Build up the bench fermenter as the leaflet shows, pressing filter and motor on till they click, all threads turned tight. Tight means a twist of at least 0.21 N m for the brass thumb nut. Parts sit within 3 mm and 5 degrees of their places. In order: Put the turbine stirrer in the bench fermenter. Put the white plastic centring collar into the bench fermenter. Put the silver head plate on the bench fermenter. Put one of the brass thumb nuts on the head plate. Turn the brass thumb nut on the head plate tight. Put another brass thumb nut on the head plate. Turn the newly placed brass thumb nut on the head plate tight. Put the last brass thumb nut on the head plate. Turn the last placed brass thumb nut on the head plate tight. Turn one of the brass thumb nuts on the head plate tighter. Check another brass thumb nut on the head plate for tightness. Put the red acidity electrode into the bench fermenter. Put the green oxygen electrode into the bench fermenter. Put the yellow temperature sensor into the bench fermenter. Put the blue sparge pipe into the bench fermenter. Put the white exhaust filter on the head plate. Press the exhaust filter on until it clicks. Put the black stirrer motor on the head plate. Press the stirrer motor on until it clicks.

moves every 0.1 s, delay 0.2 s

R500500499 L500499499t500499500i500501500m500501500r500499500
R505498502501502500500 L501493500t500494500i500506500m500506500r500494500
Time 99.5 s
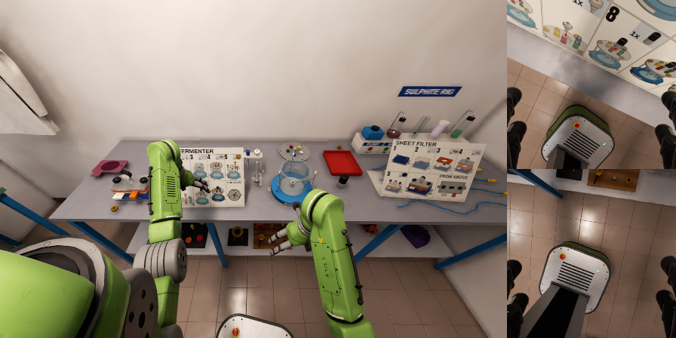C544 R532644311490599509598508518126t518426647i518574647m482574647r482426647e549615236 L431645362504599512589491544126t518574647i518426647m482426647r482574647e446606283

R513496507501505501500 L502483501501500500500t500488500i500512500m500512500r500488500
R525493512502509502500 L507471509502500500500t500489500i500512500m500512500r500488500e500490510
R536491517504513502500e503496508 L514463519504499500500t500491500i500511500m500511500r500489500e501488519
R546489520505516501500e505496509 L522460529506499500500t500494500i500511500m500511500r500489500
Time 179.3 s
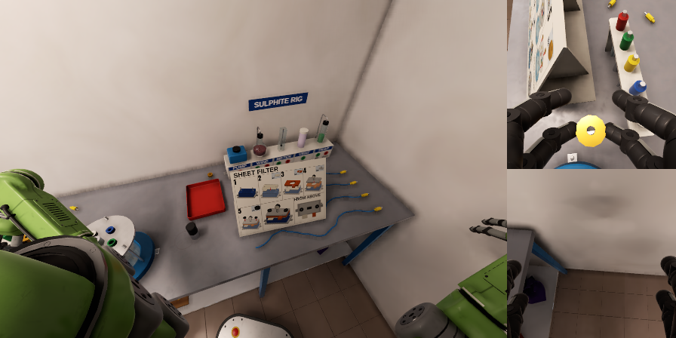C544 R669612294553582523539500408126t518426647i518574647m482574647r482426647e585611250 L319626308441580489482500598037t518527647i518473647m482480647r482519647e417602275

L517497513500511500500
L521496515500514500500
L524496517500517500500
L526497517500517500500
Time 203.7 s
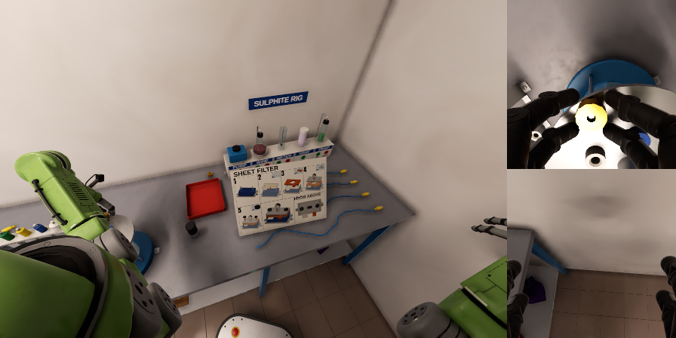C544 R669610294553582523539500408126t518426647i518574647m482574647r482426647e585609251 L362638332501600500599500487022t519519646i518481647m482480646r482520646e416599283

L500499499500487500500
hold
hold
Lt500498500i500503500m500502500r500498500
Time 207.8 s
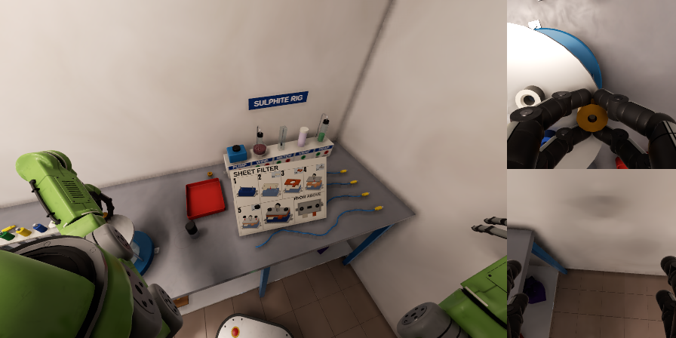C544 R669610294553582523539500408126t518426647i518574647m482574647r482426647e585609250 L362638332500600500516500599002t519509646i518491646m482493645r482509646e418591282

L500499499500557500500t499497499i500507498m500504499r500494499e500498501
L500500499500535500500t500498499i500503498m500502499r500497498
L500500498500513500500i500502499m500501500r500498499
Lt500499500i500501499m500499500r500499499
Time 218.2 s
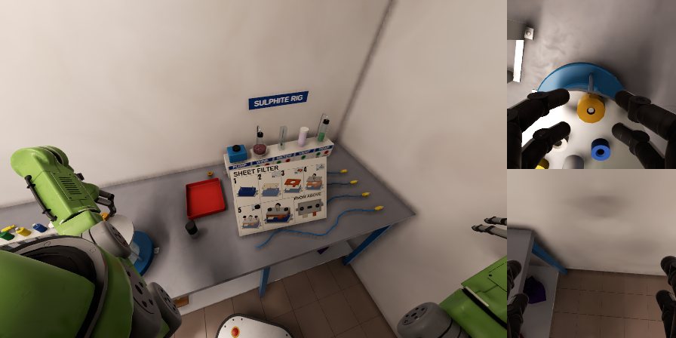C544 R669610294553582523539500408126t518426647i518574647m482574647r482426647e585609250 L362632334499600501586501551041t518529646i518471647m482471647r482529647e419587284

L529494553509504509500
L530499554510504508500
L531502554510504507500
L532504553510505507500
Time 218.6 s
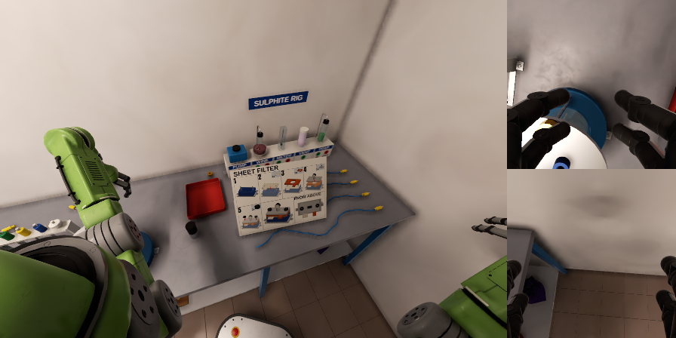C544 R669610294553582523539500408126t518426647i518574647m482574647r482426647e585609250 L371627352488599509588506547041t518529646i518471647m482471647r482529647e423590289

L534506551511505506500
L536508550511504505500
L537509549512504504500
L538511548512504503500
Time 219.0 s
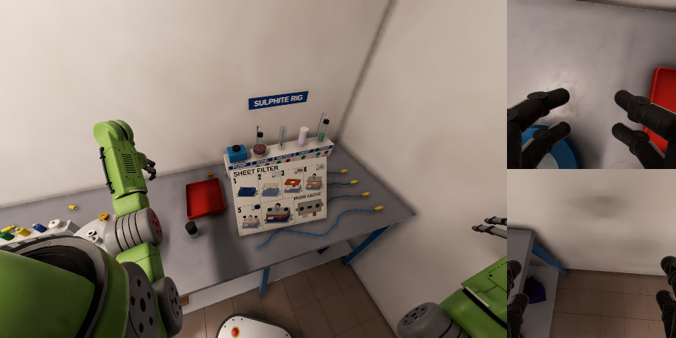C544 R669610294553582523539500408126t518426647i518574647m482574647r482426647e585609250 L384629375480595523590509542041t518529646i518471647m482471647r482529647e430595296

L539513546511504502500
L540514545511504502500
L540516543511504502500
L541519542511504501500
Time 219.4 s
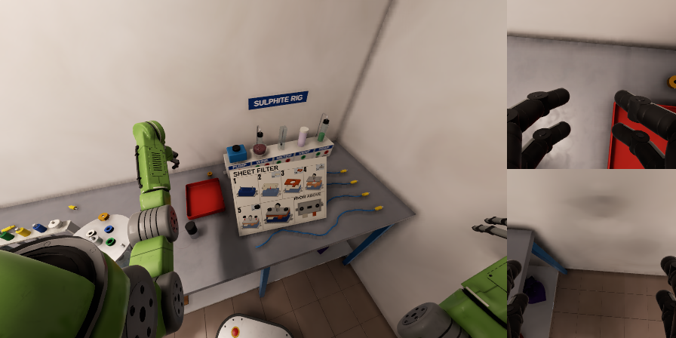C544 R669610294553582523539500408126t518426647i518574647m482574647r482426647e585608250 L400633397477590538592508539041t518529646i518471647m482471647r482529647e436600303

L542522540510505500500
L542526537510505500500
L538529533510504500500
L532533527508503500500
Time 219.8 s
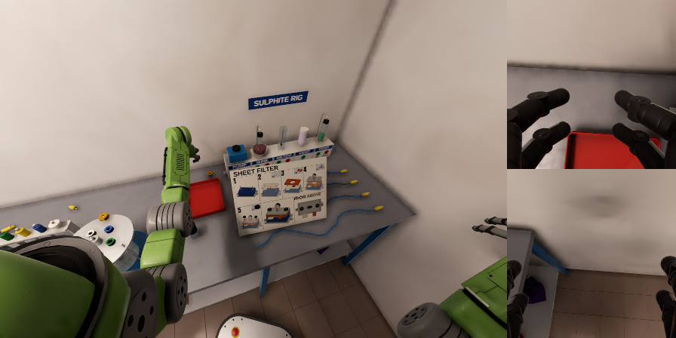C544 R669610293553582523539500408126t518426647i518574647m482574647r482426647e585608250 L420642418478583552594504533041t518529646i518471647m482471647r482529647e445605310

L523532518506502499500
L514530510
L506523504502501499500
L501511500502501500500
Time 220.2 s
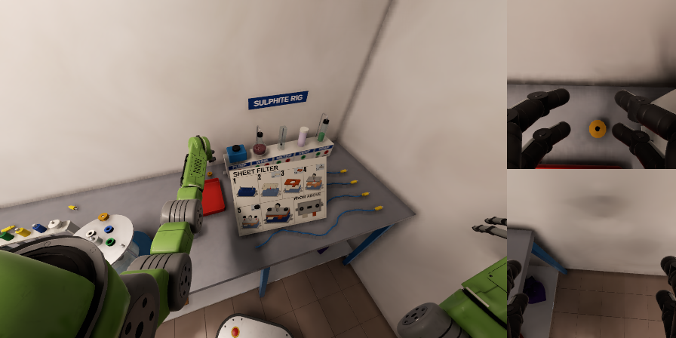C544 R669610293553582523539500408126t518426647i518574647m482574647r482426647e584608250 L432656428480578560595501530041t518529646i518471647m482471647r482529647e449607314

hold
hold
L499499499
hold
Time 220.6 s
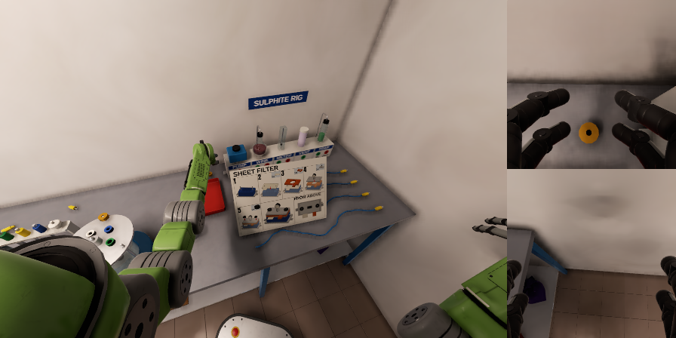C544 R669610293553582523539500408126t518426647i518574647m482574647r482426647e585608250 L433660429481576562596500529041t518529646i518471647m482471647r482529647e449609313

L499500499
L498500500
hold
hold
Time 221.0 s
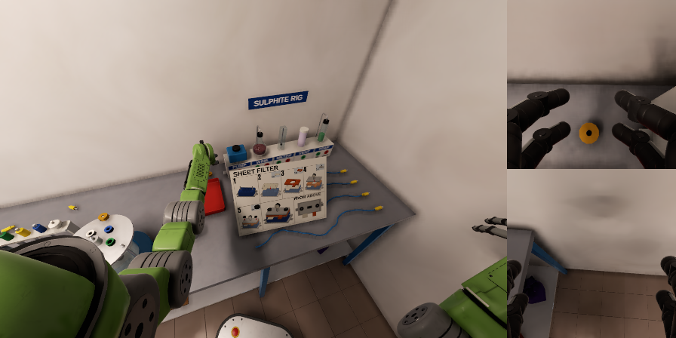C544 R669610293553582523539500408126t518426647i518574647m482574647r482426647e585608250 L433660429481576562596500529041t518529646i518471647m482471647r482529647e449609313

hold
L499507498
L499516498
L500524497
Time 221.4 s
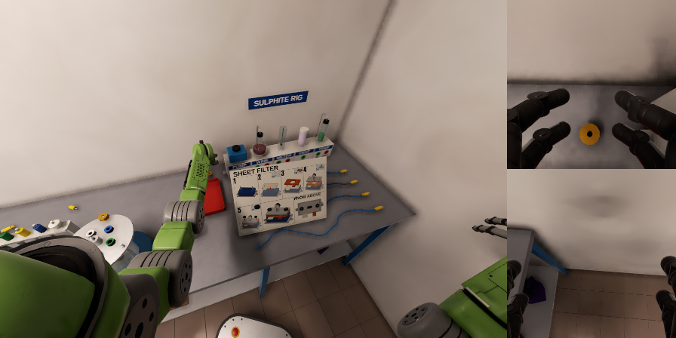C544 R669610293553582523539500408126t518426647i518574647m482574647r482426647e585608250 L433660430481576562596500529041t518529646i518471647m482471647r482529647e449608314

L500527497
L500526498e500497506
L499520499500500500500e500494507
L500516498e500497506
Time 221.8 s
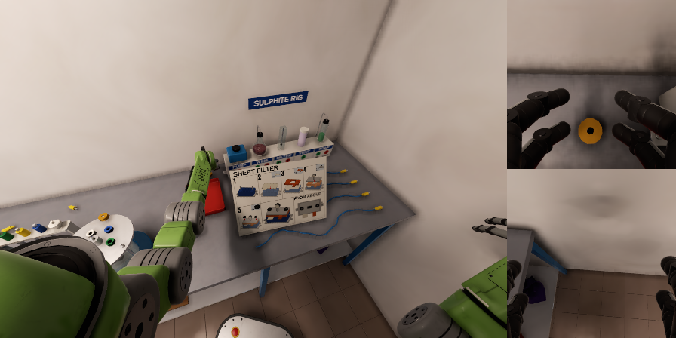C544 R669610293553582523539500408126t518426647i518574647m482574647r482426647e585609250 L433671429481577561596500529041t518529646i518471647m482471647r482529647e449610314

Re501500501 L500512498e500501504
L500506498
hold
hold
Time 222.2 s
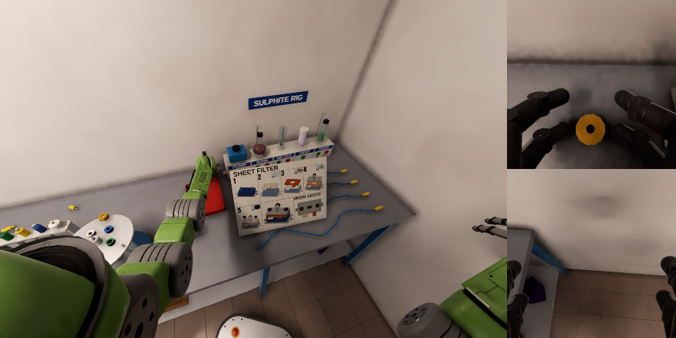C544 R669610293553582523539500408126t518426647i518574647m482574647r482426647e584608250 L433678429481577561596500529041t518529646i518471647m482471647r482529647e449609316

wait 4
L499498499
hold
hold
hold
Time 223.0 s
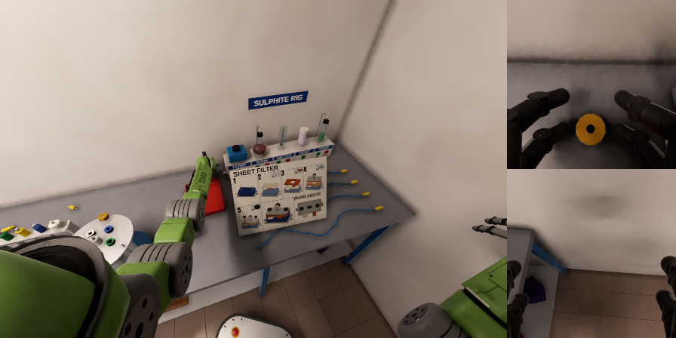C544 R669610293553582523539500408126t518426647i518574647m482574647r482426647e584608250 L433677429481577561596500529041t518529646i518471647m482471647r482529647e449609316

Lm500508502r500492502
Lm500514498r500486498
Lm500515497r500485497
Lm500516495r500484495
Lm500517494r500484494
Lr500483494
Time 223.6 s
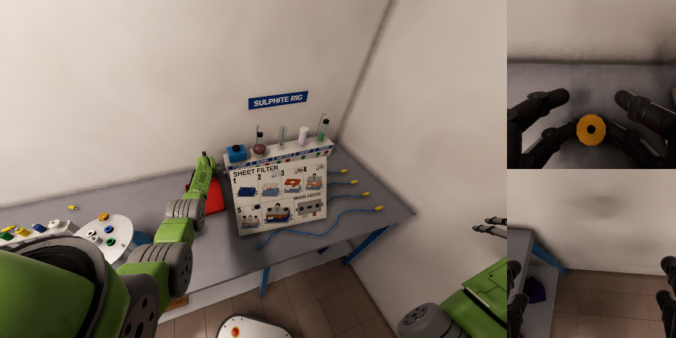C544 R669610293553582523539500408126t518426647i518574647m482574647r482426647e584608250 L433678429481577561596500529041t518529647i518471647m482480647r482520646e449609316

hold
hold
hold
L500492498
L500484498
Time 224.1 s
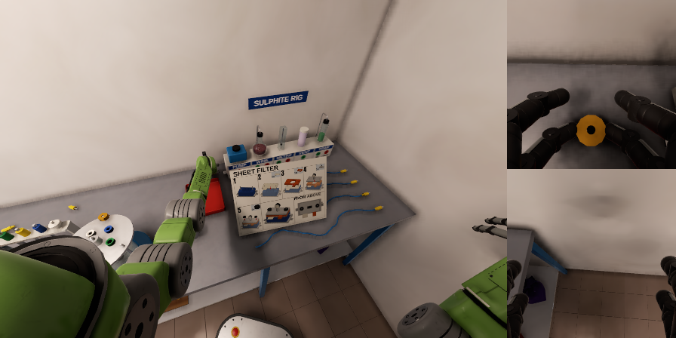C544 R669610293553582523539500408126t518426647i518574647m482574647r482426647e584608250 L433678429481577561596500529041t518529646i518471647m482481646r482520646e449609316

L501474499
L501466499
L504457497
L506451496500501500500
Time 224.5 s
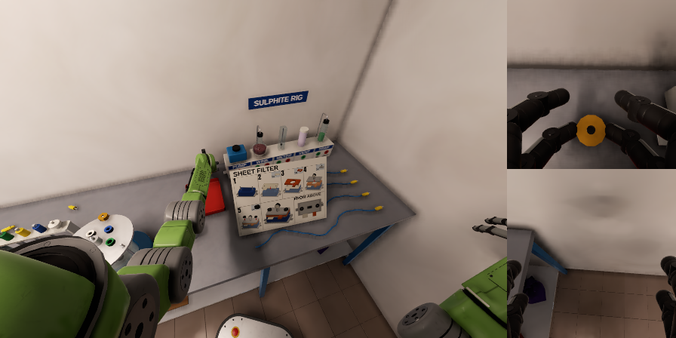C544 R669610293553582523539500408126t518426647i518574647m482574647r482426647e584608250 L433672429481577561596500529041t518529647i518471647m482481646r482520646e449609314

L510449495500502500500
L514451493499503500500
L518452491499504500500
L522454490500505500500
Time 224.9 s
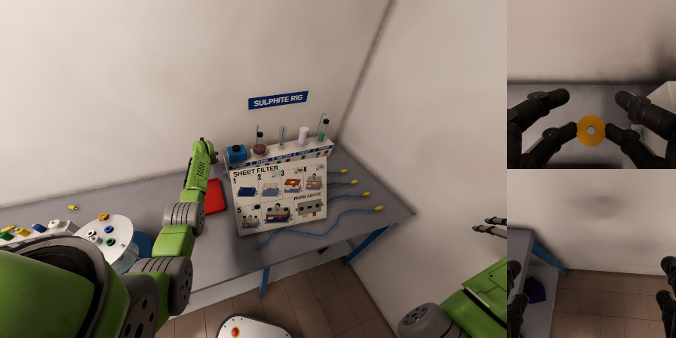C544 R669610293553582523539500408126t518426647i518574647m482574647r482426647e584608250 L436652428482576562596500528041t518529647i518471647m482481646r482520646e450607311

L527458488500506500500
L531461486499507500500
L534465484499508500500
L537470482499509500500
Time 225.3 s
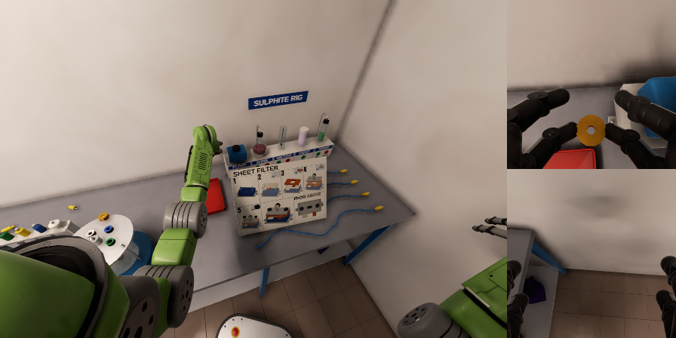C544 R669610293553582523539500408126t518426647i518574647m482574647r482426647e584608250 L445634424486576563598500521041t518529647i518471647m482481646r482519646e453603309

L540476480500510499500
L540481480500510499500
L537487482499510500500
L531492485499508500500
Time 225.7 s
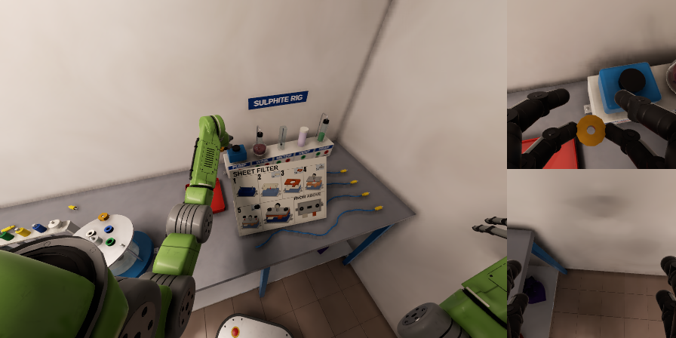C544 R669610293553582523539500408126t518426647i518574647m482574647r482426647e584608250 L463620416496576565600500507041t518529647i518471647m482481646r482519646e459601304

L518497490500505500500
hold
hold
L499499499499500499500
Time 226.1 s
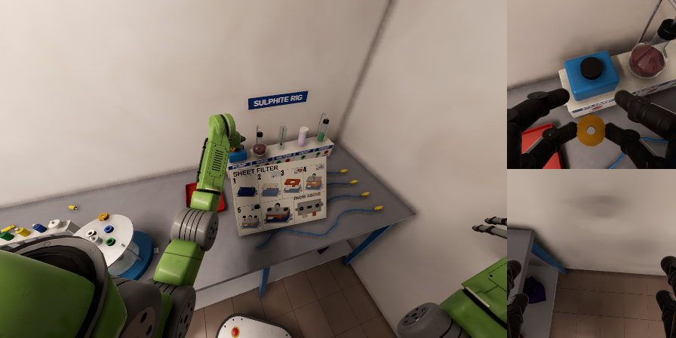C544 R669610293553582523539500408126t518426647i518574647m482574647r482426647e584608250 L474617411501576564600501498041t518529647i518471647m482481646r482519646e461602302

L499499499
hold
hold
B497502500
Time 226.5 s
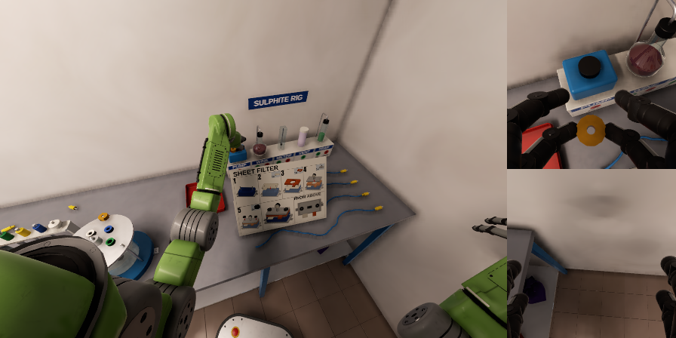C544 R669610293553582523539500408126t518426647i518574647m482574647r482426647e584608250 L474617411502577564600500497041t518529647i518471647m482481646r482519646e461601302

B492506500
B487511500
B481515500
B476519500
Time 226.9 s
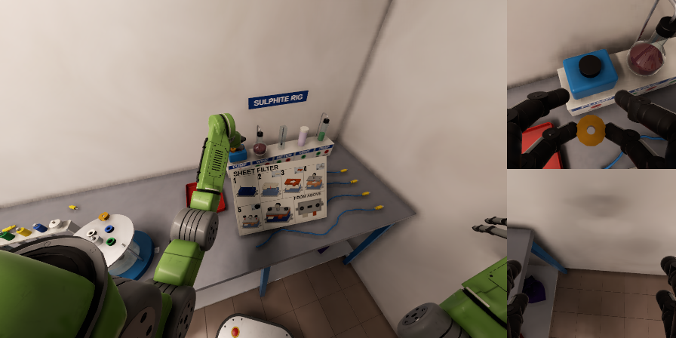C545 R668610293552582522539500408126t518426647i518574647m482574647r482426647e582608248 L474617410502577564600500497041t518529647i518471647m482481646r482519646e459601300

B470523499
B466527499
B461530499
B457533500
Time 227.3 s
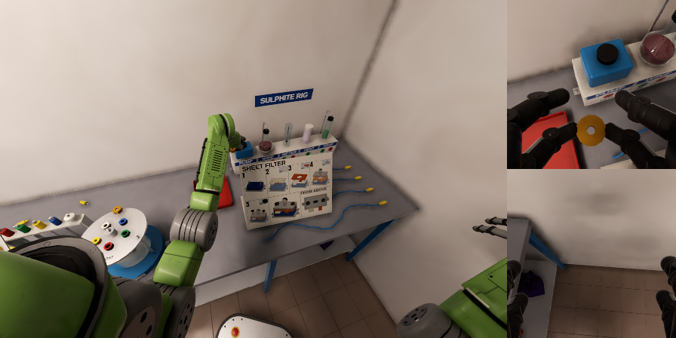C544 R668610293553582523539500408126t518426647i518574647m482574647r482426647e584608249 L474617410502577564600500497041t518529647i518471647m482481646r482519646e461601301

B453536500
B451539500
B448542499
B445543499
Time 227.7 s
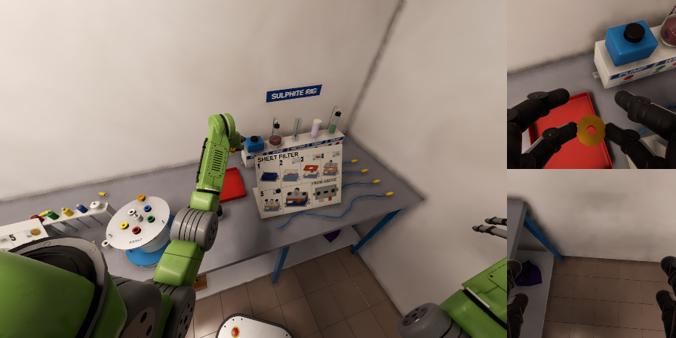C544 R668610293553582523539500408126t518426647i518574647m482574647r482426647e584608249 L474617410502577564600500497041t518529647i518471647m482481646r482519646e461601301

B443544499
B442545499
B442546499
B442546500
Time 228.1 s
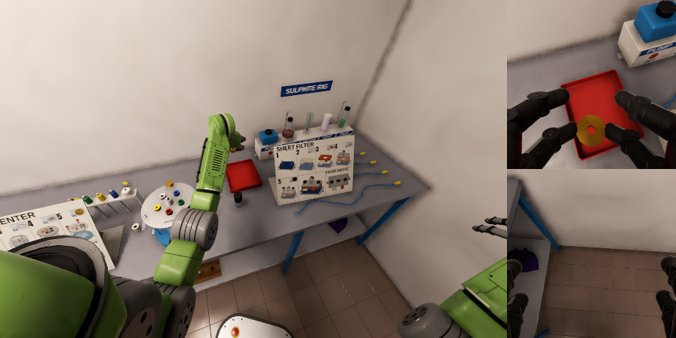C544 R668610293553582523539500408126t518426647i518574647m482574647r482426647e584608249 L474617411502577564600500497041t518529647i518471647m482481646r482519646e461601301

B442545500
B443545499
B444544499
B447542499
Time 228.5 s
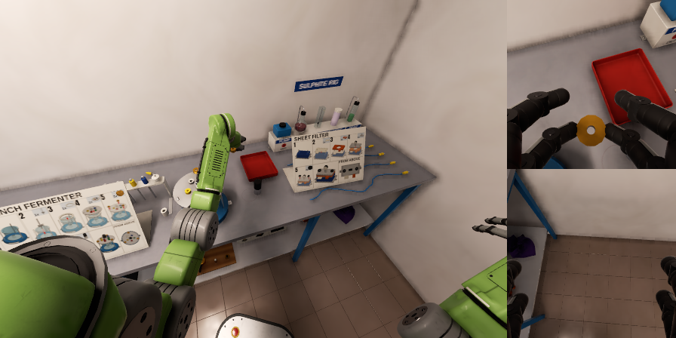C544 R669610293553582523539500408126t518426647i518574647m482574647r482426647e582608247 L474617411502577564600500497041t518529647i518471647m482481646r482519646e459601299

B449539499
B452537499
B456535500
B460532500
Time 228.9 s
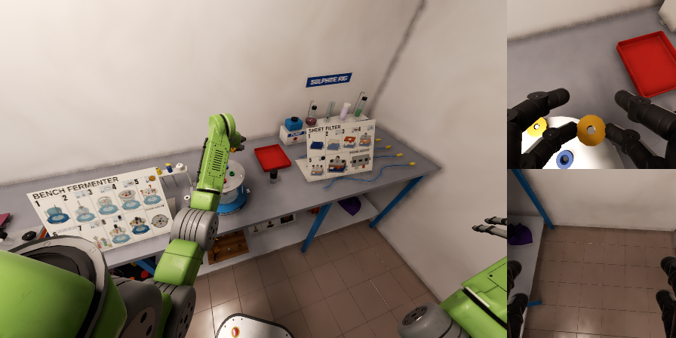C544 R669609294553582523539500408126t518426647i518574647m482574647r482426647e583608248 L475617411502577564600500497041t518529647i518471647m482481646r482519646e460601300

B464528500
B468524500
B474520499
B479516499
